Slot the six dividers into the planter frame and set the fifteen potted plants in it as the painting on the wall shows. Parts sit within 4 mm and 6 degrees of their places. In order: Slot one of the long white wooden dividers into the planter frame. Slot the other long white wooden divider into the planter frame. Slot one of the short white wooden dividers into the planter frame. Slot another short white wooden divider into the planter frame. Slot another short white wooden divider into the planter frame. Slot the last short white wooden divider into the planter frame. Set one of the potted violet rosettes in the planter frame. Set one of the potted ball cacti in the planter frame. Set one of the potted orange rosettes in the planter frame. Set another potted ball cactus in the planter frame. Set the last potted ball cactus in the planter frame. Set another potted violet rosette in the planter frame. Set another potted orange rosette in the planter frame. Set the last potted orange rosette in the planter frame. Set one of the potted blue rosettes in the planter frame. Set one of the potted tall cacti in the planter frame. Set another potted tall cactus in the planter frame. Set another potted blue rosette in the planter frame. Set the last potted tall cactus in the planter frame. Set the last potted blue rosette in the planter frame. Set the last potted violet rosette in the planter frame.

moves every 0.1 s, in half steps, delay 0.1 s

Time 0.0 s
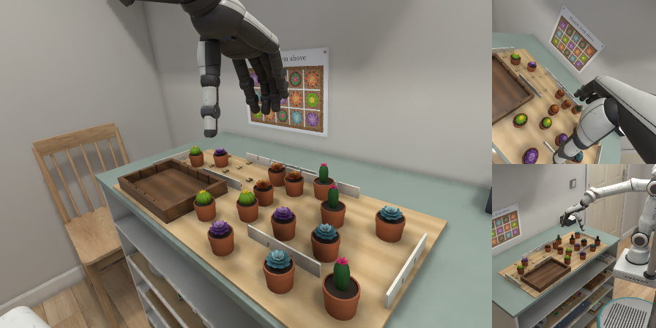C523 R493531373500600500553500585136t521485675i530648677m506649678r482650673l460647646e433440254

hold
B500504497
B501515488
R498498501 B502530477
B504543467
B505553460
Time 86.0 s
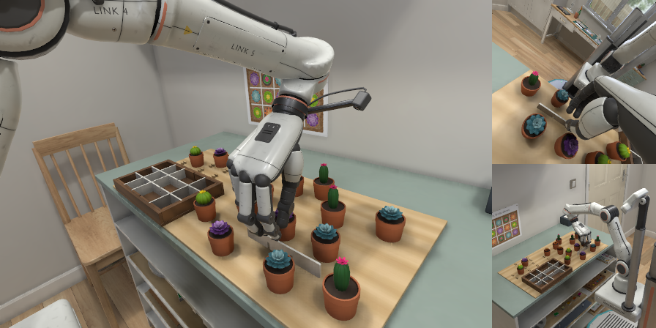C523 R506578348500600500428499430013t521550677i533584678m509584678r486557594l470555585e444487319

hold
R497498499502500499500
hold
hold
hold
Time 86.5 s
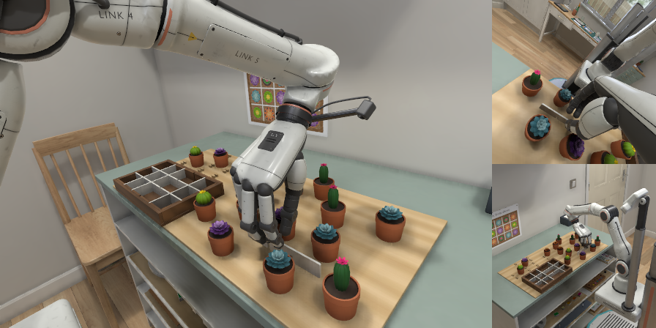C523 R507580348500600500427500432013t521550677i533584678m509584678r486557594l470555585e445487319

hold
R497498499
R496498499
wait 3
R500512500
R500524500
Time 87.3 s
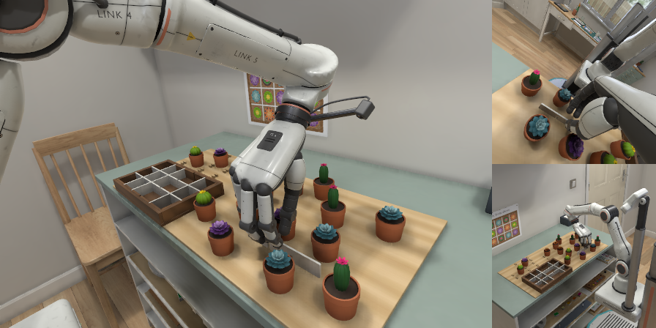C523 R506580348500600500427500432013t521550677i533584678m509584678r486557594l470555585e445487319

R499526498
R499520498
R499512498500500500500
hold
hold
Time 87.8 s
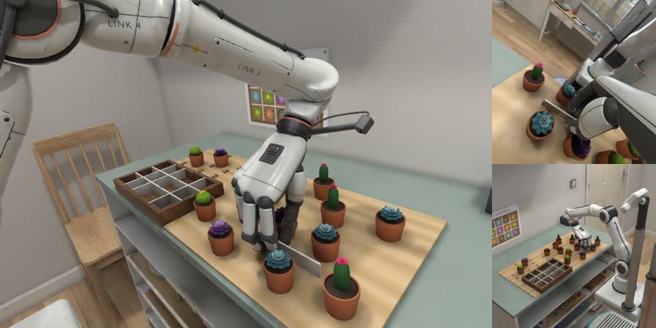C523 R507586348500600499427499432013t521550677i533584678m509584678r486557594l470555585e446488320

hold
Rt500506500i500495500m500496500
hold
Rt500506500i500494500m500496501
Rt500505500i500494500m500496501
Rt500501500i500499500m500495500
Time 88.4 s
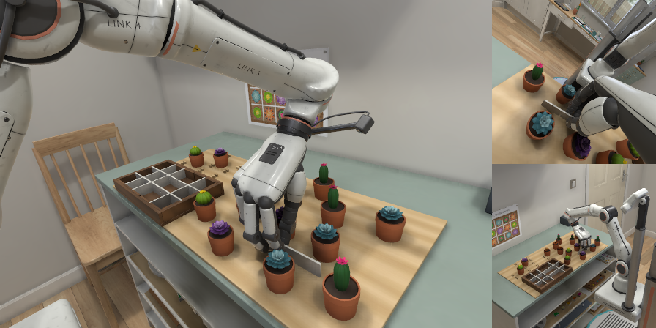C523 R507586348500600499427500432002t521556677i534578679m509580678r486557594l470555585e446488320

Rt500503499i500498499m500498499
Rt501509497i499496498m500497498r500500498l500500499
Rt501515495i498493498m500495497r500500496l500500496
Rt502517494i498491497m499493496r500500496l501501496
Rr500500496l501501496
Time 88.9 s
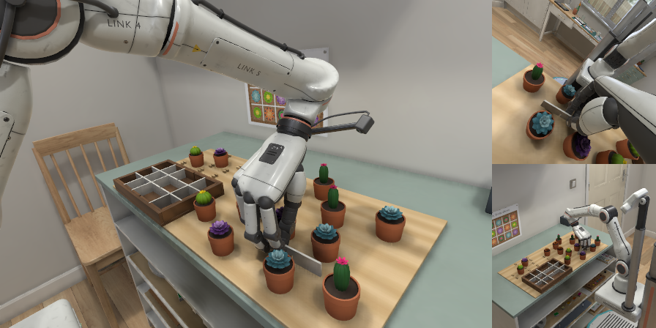C523 R507586348500600499427500432000t521557677i534577678m509578678r486557591l470555582e446488320

Rr500500496l501501496
Rr500500496
Rr500501496l500501497
Rr500501496l500501497
hold
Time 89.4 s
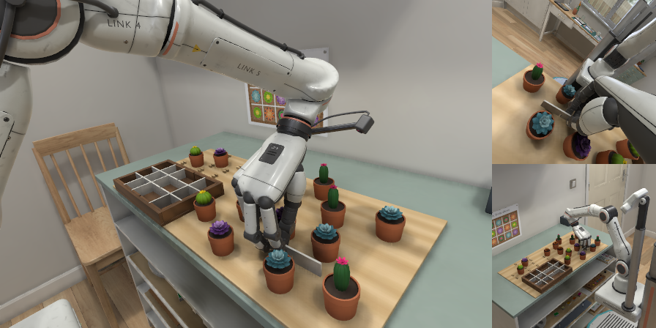C523 R507586348500600499427500432000t521557677i534577678m509578678r486558585l470557576e446488320

Rr499501496l500501497
hold
hold
R497486499r500502499l500501499
R498462501
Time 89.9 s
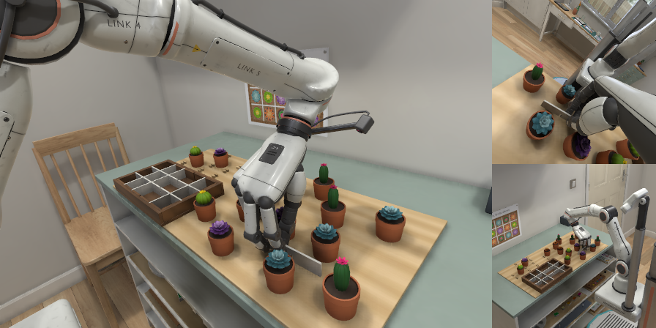C523 R507586348500600499427499432000t521557677i534577678m509578678r486559580l469559573e446488320

R492438507500494500500
R479424518500486500500
R465426533498478501500
R453440543498472501500
R448458552497468503500
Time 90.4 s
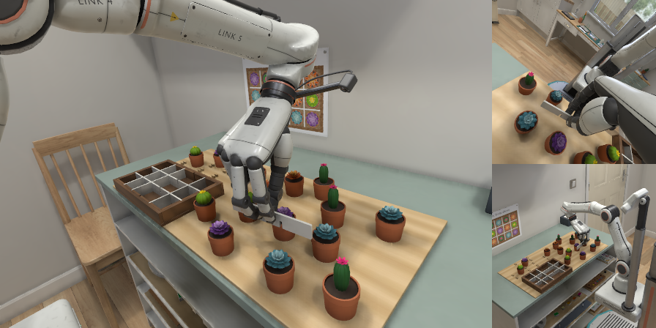C523 R502569353500600499436500423000t521557677i534577678m509578678r486560580l469559572e440485319

R443472555497464503500
R442482558498462501500
R439488557498462501500
R441494556498464501500
R441498556499464503500
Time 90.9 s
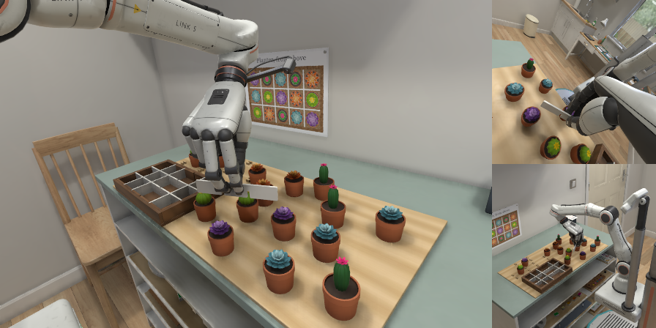C523 R486563368500600497466497406000t521557677i534577678m509578678r486560580l469559572e431482323

R440500559499462503500
R443498555498462501500
R443498555500462500500
R441498556500462500500
R443498555500464500500
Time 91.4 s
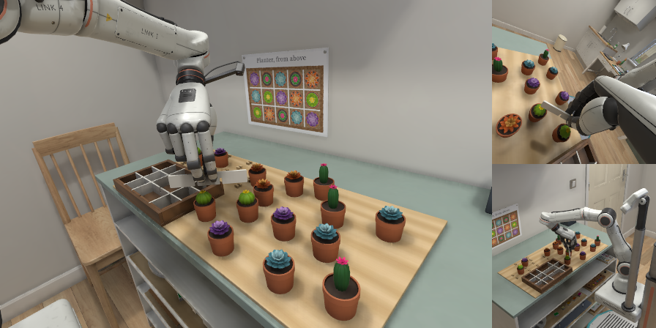C523 R471563384501600495501495400000t521557677i534577678m509578678r486560580l469559572e423482328

R441498556501464502500
R443500555501464502500
R443500555500462500500
R443502555500462500500
R441504556500462500500
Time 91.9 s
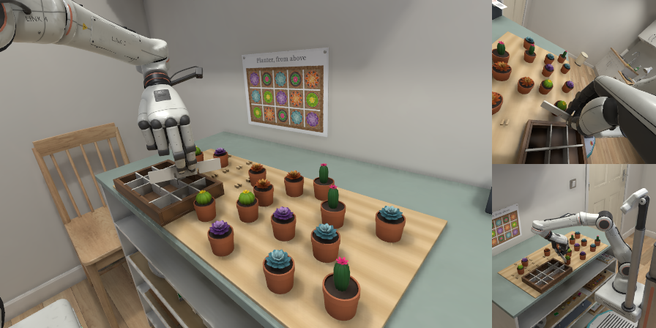C523 R455563400502600493536493407000t521557677i534577678m509578678r486560580l469559572e416484333

R445510555500464500500
R443514555500464500500
R448522547500468500500
R458532539502472499500
R472536529502480499500
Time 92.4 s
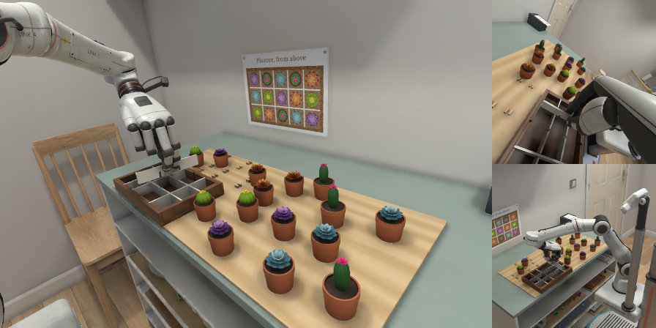C523 R440568415505600492563491423000t521557677i534577678m509578678r486560580l469559572e408487340

R484538514503488501500
R495526504503496501500
R499510498
R499500498
hold
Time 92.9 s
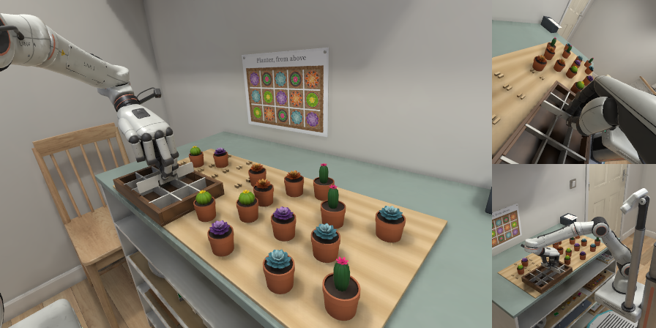C523 R437575418506600493569491428000t521557677i534577678m509578678r486560580l469559572e406488342

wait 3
R503498497
hold
Ri498490497m500494498r499501499
hold
hold
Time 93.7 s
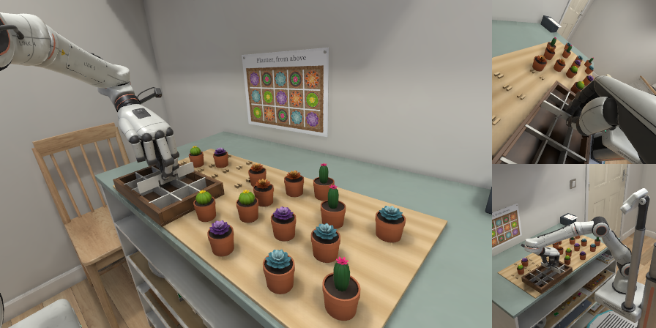C523 R437575418506600494569491428000t521557677i534576678m509578678r486560580l469559572e406488342

hold
hold
R501498497500502500500
hold
R499500498502504499500
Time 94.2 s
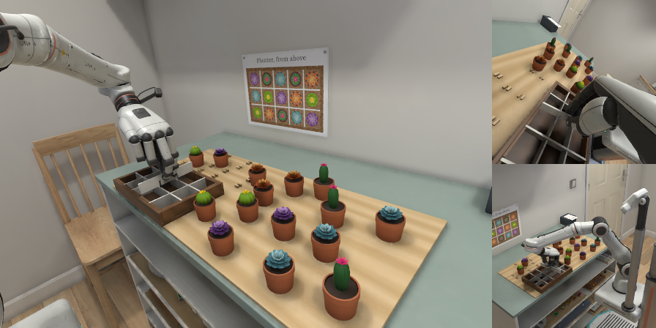C523 R437575418506600494569491428000t521557677i534575679m509579679r485561579l469559572e406488342

hold
R499500496500502500500
R501500496500502500500
R501500497500504500500
R499500498500504500500
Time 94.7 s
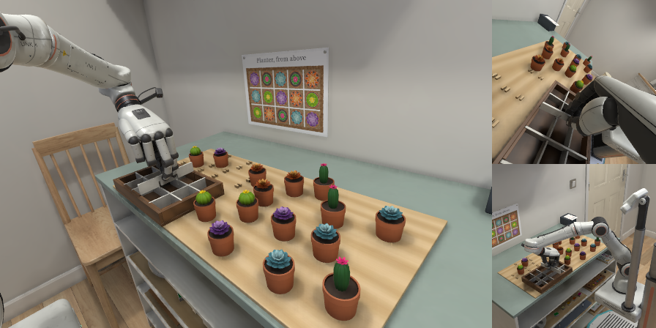C523 R437576418506600494567492426000t521557677i534575679m509579679r485561579l469559572e406489343

hold
R501500497502502499500
R501500497502504499500
hold
R499500498500502500500
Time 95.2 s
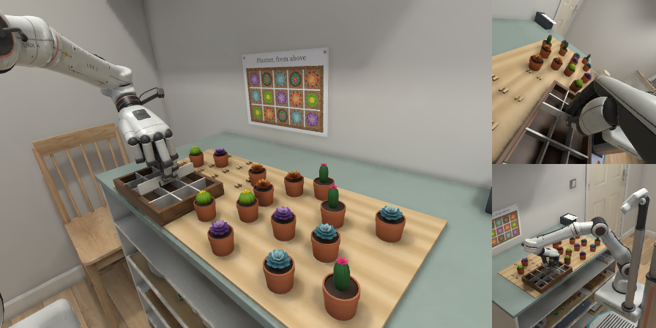C523 R437576418506600494564492424000t521557677i534575679m509579679r485561579l469559572e407489343

R499500498500504500500
R499502498
R501504497
R501504496
R501502496
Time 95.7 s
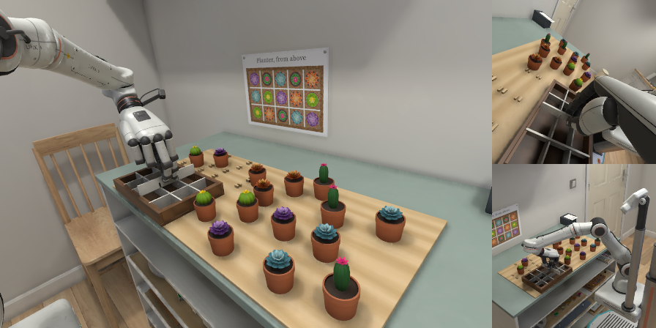C523 R437577418506600494563492423000t521557677i534576679m509578678r485561579l469559572e407490344

R501500496
R499500496
hold
R497502499
R498502501
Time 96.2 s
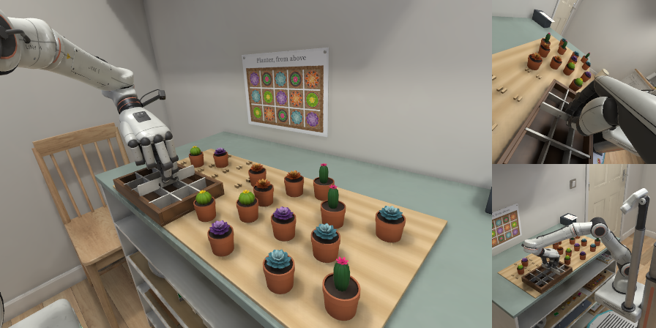C523 R437577418506600494563492423000t521557677i534576679m509578678r485561579l469559572e407490344

R500502500
R504500499
R503500497
R501500496
hold
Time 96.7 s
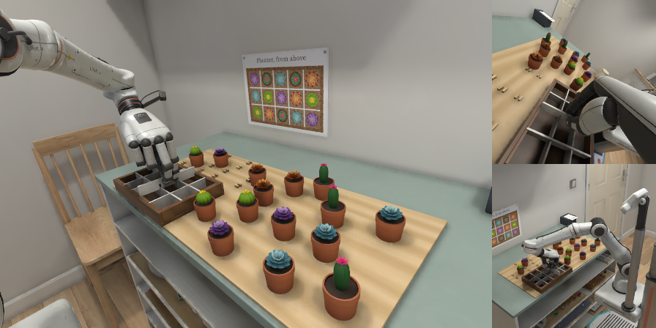C523 R437578418506600494563492423000t521557677i534576679m509578678r485561579l469559572e407490345

hold
hold
R499496498
R499494498
hold
hold
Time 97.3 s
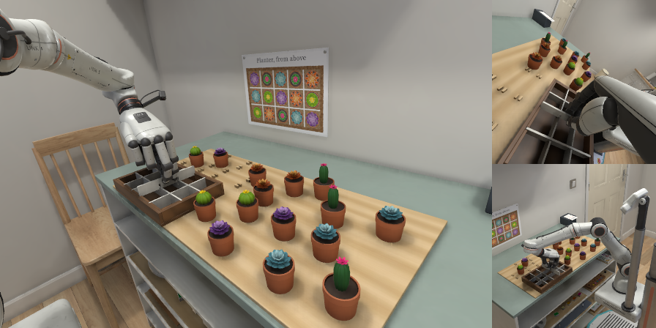C523 R437578418506600494563492423000t521557677i534576679m509578678r485561579l469559572e407490344

R501502497t503516495i497490496m499493497
R501504497
R501504496
hold
hold
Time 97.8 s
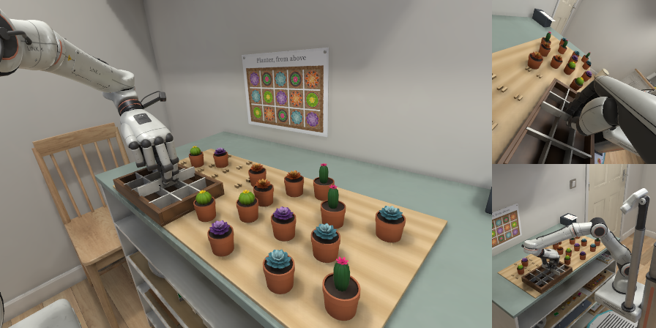C523 R437579418506600494563492423000t521557677i534575678m509578678r485561579l469559572e407490344

R499500496
R497500499
R498500501
R500500500
R503500497
R503500497
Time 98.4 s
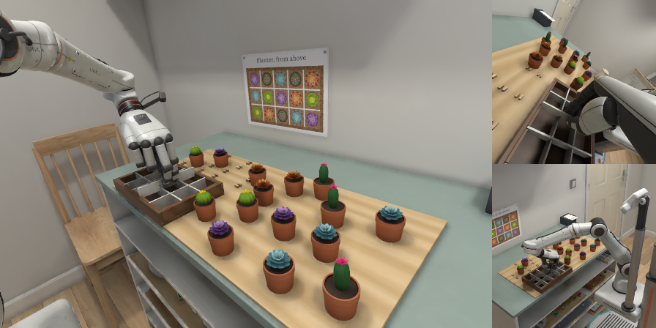C523 R437579418506600494563492423000t521557677i534576678m509578678r485561579l469559572e407490345

R501502496
hold
hold
hold
R501500497
R501504497
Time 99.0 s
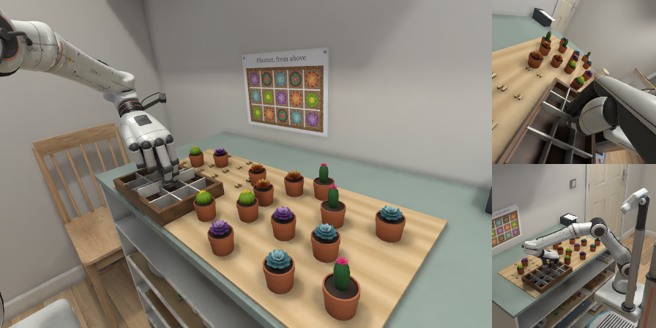C523 R437580418506600494563492423000t521557677i534575678m509578678r485561579l469559572e407490345

R501506497
R499508498
R499508498
R501508497
R501508497
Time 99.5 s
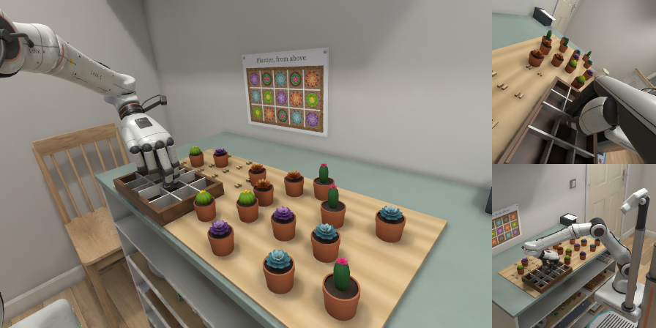C523 R437582418506600494563492423000t521556677i534575678m509578678r485561579l469559572e407490345

R501508497
R501508497
R501508497
hold
R499502496
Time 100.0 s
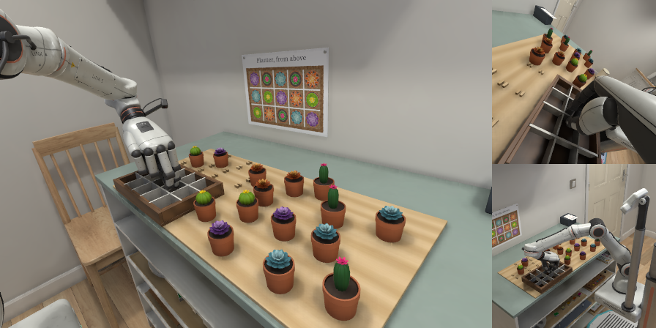C523 R437584418506600494563492423000t521556677i534575678m509578678r485561579l469559572e407491346

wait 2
Rt501508497i499496498m500497498
R501504497t499500500i500499500m500499500
Rt500499500i500501500m500501500
R499500496t500499500i500501500m500502500
R499494496t501499500i500502500m500503500
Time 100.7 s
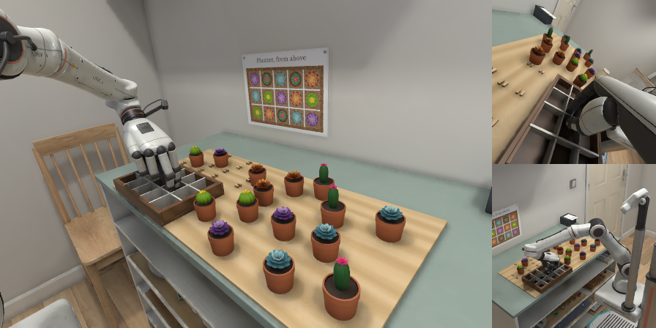C523 R437585418506600494563492423002t521554677i534577679m509579679r485561579l469559572e407491346

R499490498t501498500i500503500m500503500
R501482497t501494500i500507500m500505500r500498505l501498504
R501474497t500495499m500503499l500498504
R499466498t500497500i500503500r501496506l501497508
R499464498r500499507l501499505
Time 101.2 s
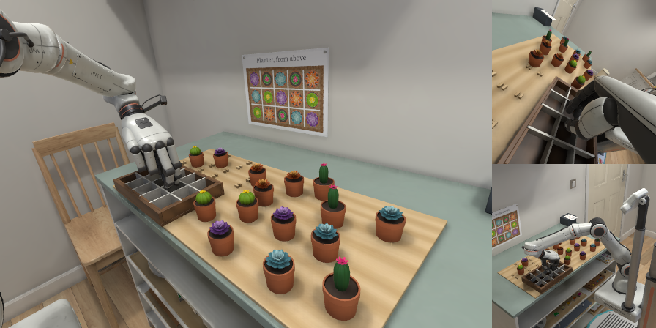C523 R437581418506600494563492423014t521549677i534584678m509584678r486559584l469557576e407490345

R499476498t500501500r500499506l501500504
Rr500501505l501500502
Rr500500503l500500502
Rr500500503l500500502
Ri500501500l500500502
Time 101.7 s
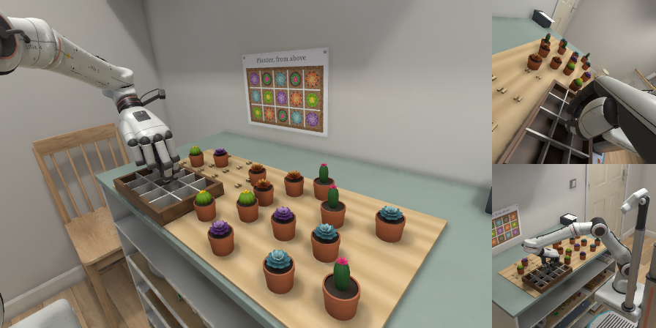C523 R437577418506600494563492423013t521549677i534583678m509584678r486557593l469556583e407490344

Rt500493501i500510502m500495497
Rt499474504i499531505m498481479
Rt500457503i496547502m499476453
Rt500447497i492548496m501485440l501499501
Rt501462494i493532493m501500456
Ri492515495m501503479
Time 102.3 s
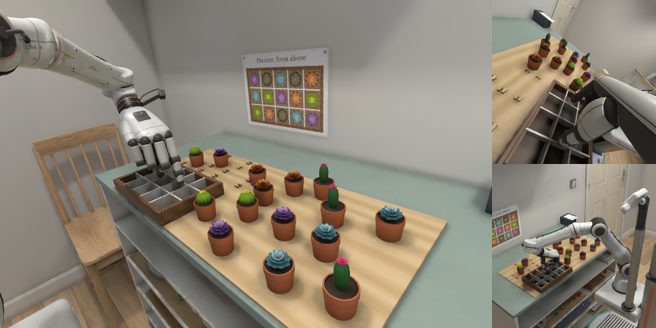C523 R437577418506600494563492423070t521505680i530634681m508558627r486557594l469556584e407490344

Rt500493498
hold
hold
R509496508500494500500t500507502i499497501
R517492520500488500500t500512501i500491501
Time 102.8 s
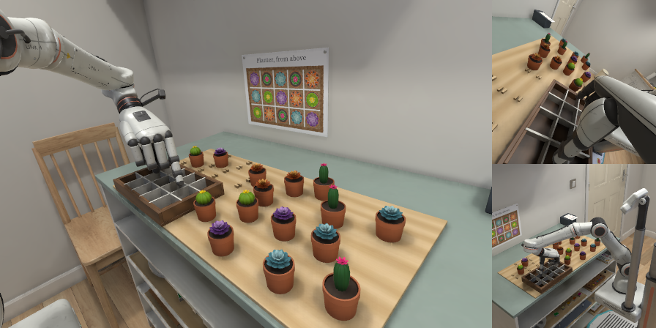C523 R437577418506600494563492423099t521484675i522647677m509561606r486557594l470555585e407490344

R525488531503484501500t500512501i500488501
R528488539503478501500t500511500i500488500
R532486544503474501500t500511500i500489500
R536486549503472501500t500512500i500489500
R539484552503470501500t500511500i500489500
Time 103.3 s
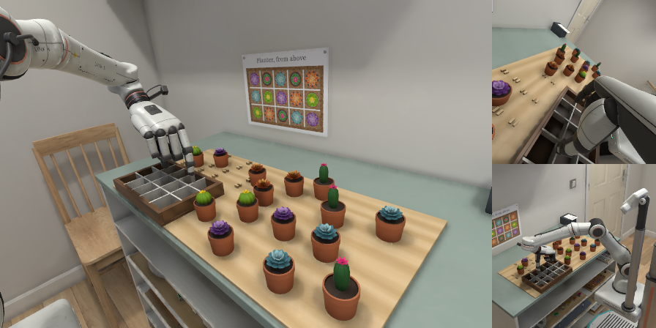C523 R444575427506600495575493434072t522502677i522629678m509561606r486557594l470555585e408492347

R538484550503470501500t500511500i500489500
R538482550505472502500t500499500i500501500
R538484550505470502500t500506500i500494500m500500498r500500498l500500499
R538486550503470501500t500501500i500498500m500501500r500500499l501500500
R538486550503472501500t500504500i500496500r500500501l501500500
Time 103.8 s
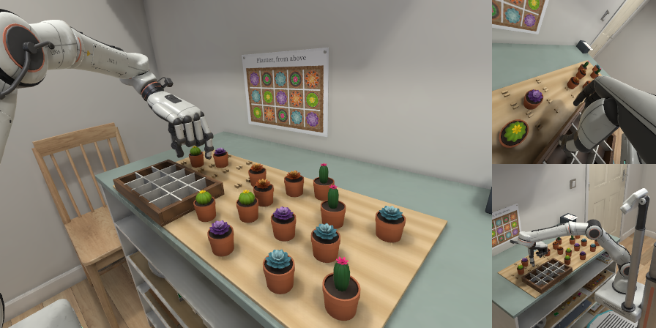C523 R454571442504600497590496457055t522513677i522618678m509561605r486557594l470555585e411495351

R538486550503472501500t500502500i500497500m500500501r500500501
R538488550505470502500t501512499i501487499m500500497r500501497l500501498
R536492549505472502500t500501500i500500499m500499500r499500500l499500500
R533494546503474501500t499499500i499504500m500500501r500500501l500500501
R528500539503478501500t499496500
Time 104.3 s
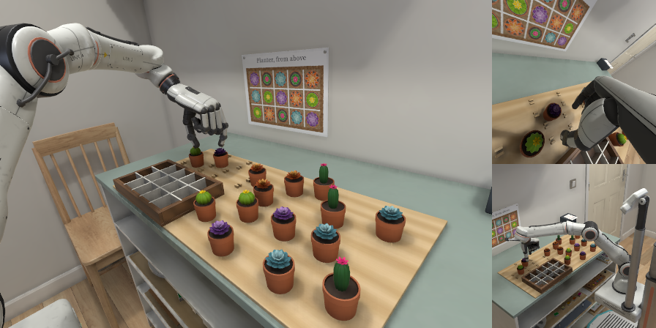C523 R464569456501600498598498482040t522523676i522607678m509562604r486557592l470556583e415500355

R523506530504482501500
R515512520504488501500
R510512511503492501500
R504508505
hold
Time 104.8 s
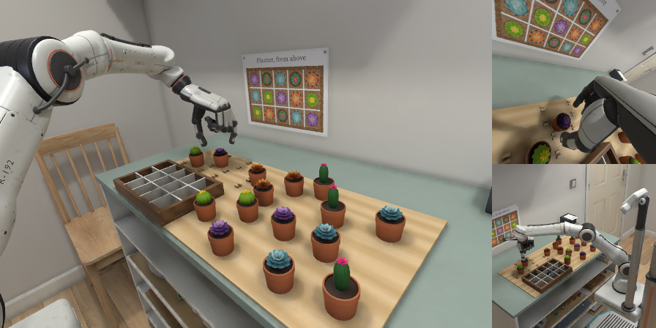C523 R470571464500600499600500497047t521519677i521613678m509562606r486557594l470556585e418503358

hold
hold
R501512496502500499500t500505500i500497500
R500526494t500507500i500495500
R500536494502502499500i500495500
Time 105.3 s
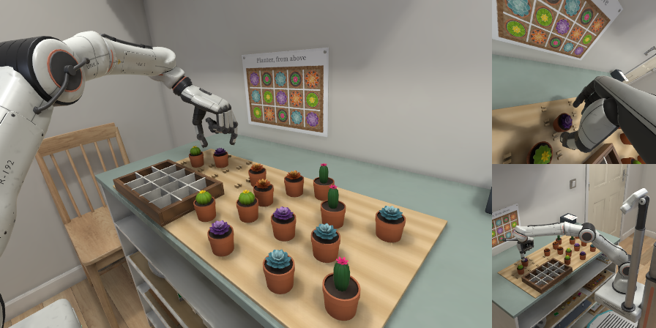C523 R470572464500600500600500498046t521520677i521613678m509562606r486557594l470556585e418503358

R499534496t500504500i500494500
R499530498t500504500i500494500
R499522498t500504500i500494500
R501512496t500504500i500494500
Rt500504500i500494500
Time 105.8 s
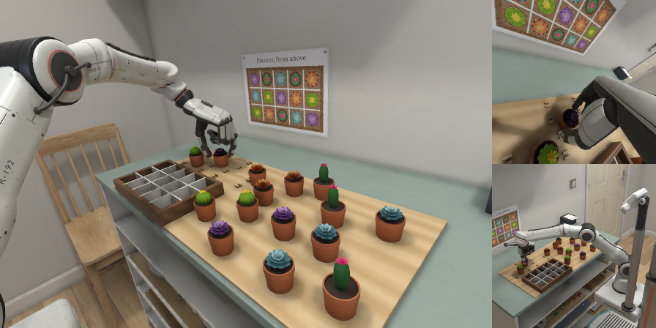C523 R470582464500600500600500497033t521529677i521604678m509562605r486557594l470556585e418503358

Rt500504500i500494500
Rt501500500i500498500
Rt501503500i501495499m500500499r500500499l500500499
Rt501506499i501493498m500499495r500500496l501500496
Rt500507499
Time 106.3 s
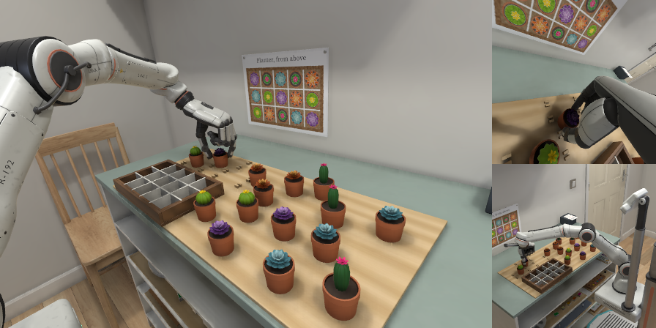C523 R470582464500600500600500497029t522530677i522599679m509562605r486557594l470556585e418503358

Rt500508499i500494499m500500495r500500496l501501496
Rm500500495r500500496l501501496
R499494498i500493499r500500496
R497474499m500500496r500501496l500501497
R494450496500498500500m500500496r499501496l500501497
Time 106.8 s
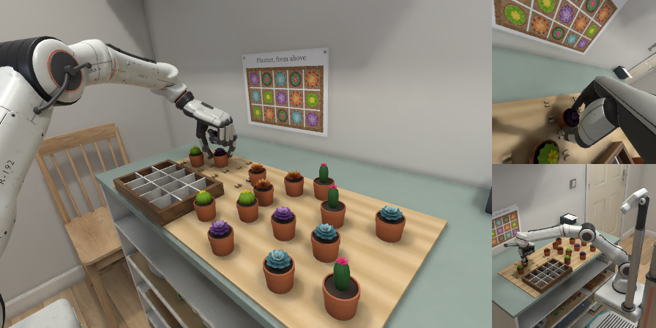C523 R470582464500600500600500497027t521532677i521599678m509561597r486557587l470557578e418503358

R476426491500496500500
R453420486500492500500m500501497r499501498l500501498
R428430482500488500500
R412448477500486500500m500502499r500502498
R401466475500484500500
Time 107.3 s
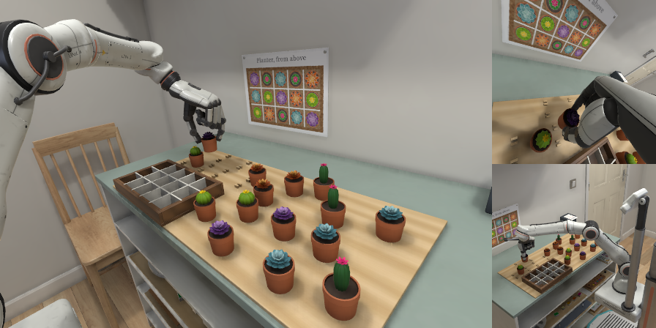C523 R460565462500600501600500503028t521532677i521599678m509562592r486558583l469559575e414497352

R398478473498484501500
R396492474498482501500
R401502475498484501500
R414520478498486501500
R435534482499490503500
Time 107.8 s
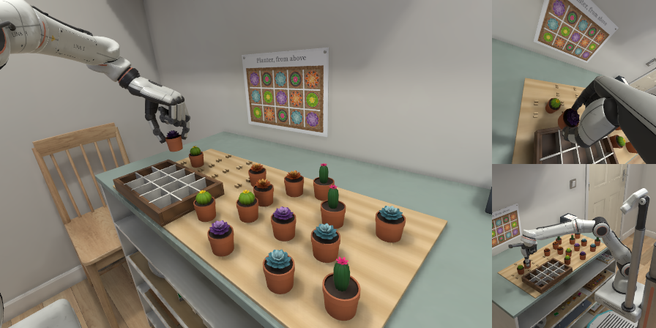C523 R433561456501600500598499518028t521532677i521599678m509564591r486560581l469559574e404488341

R463540489499494503500
R484532495
R495518498501498502500
R499506496
hold
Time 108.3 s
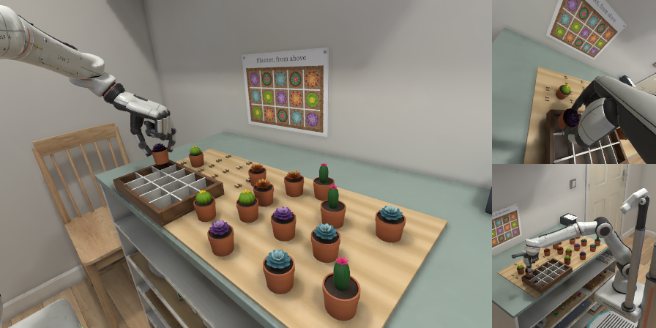C523 R423570453501600500597499523028t521532677i521599678m509564591r486560581l469559574e401487339

hold
R501510497
R503524497
R503534497
R502534499
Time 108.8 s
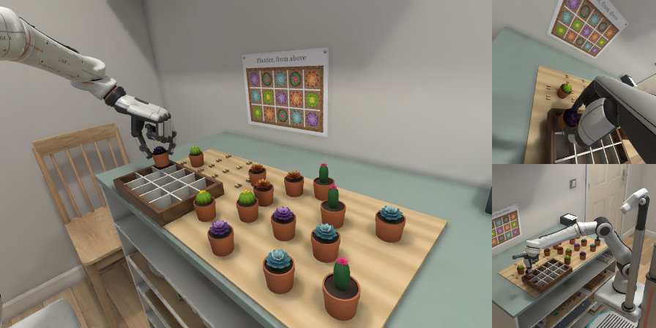C523 R423573453501600500597500524028t521532677i521599678m509564591r486560581l469559574e401487339

R499528498
R499520498t499507499
R499508498
hold
hold
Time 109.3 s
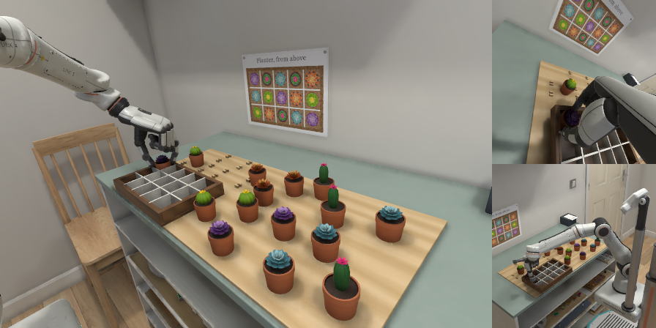C523 R423580453501600500597499524028t520532677i521598678m509564591r486560581l469559574e401488341

R501500497t500503499i501496499
R501502497t501500500i500499500
R499500498t500499500i500501500
R499498498t500499500i500503500
R501496497t500499500i500503500
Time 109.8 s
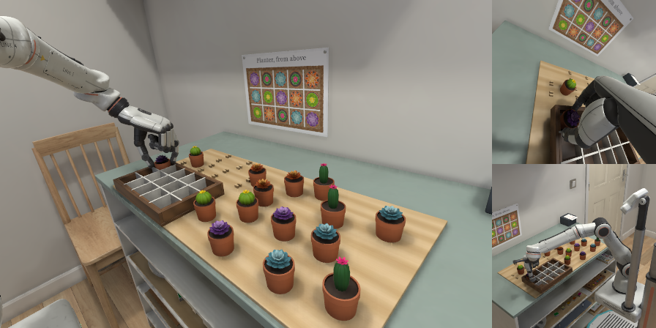C523 R423580453501600500597499524031t520529677i521599678m509564591r486560581l469559574e401488341

R501492497t500498500i500504500
R504474501t500493500i500511500m500499505r500498503l500498503
R510456505500498500500t501490500i501513500m500499508r500498506l501497504
R529444518500490500500i500509500m500500509l501497505
R551442533500484500500m500499508l501498504
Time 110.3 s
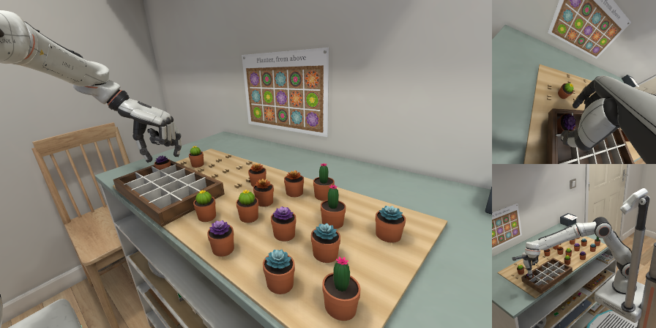C523 R425573454501600500597499525045t521521677i521612678m509562598r486557586l470556578e402487340

R570456546500480500500t500499500r500500503l500500502
R577476552500476500500m500499503r500500503l501500503
R572494550503476501500r500500503
R562506540503480501500t500501500r500500503l501500503
R543518526502488499500r500500503
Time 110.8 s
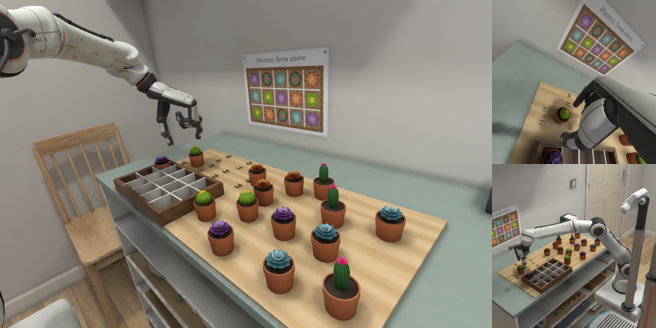C523 R443566467500600499590501544048t521519677i521614678m509561605r486557591l470555583e408490345

R521524512504494499500l500501502
R508516504
hold
hold
hold
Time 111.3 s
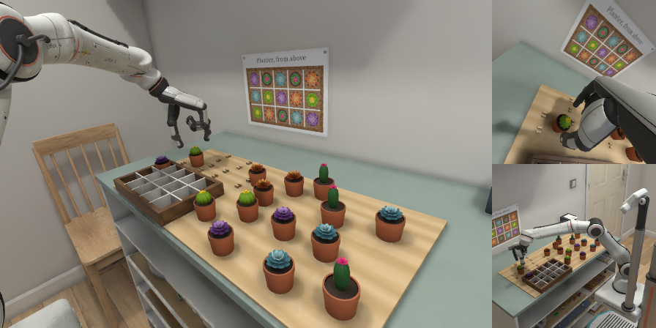C523 R448570470500600500588500548047t521519677i521614678m509561605r486557593l470556585e411492348

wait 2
R499498496
R497498497
hold
R499498498
hold
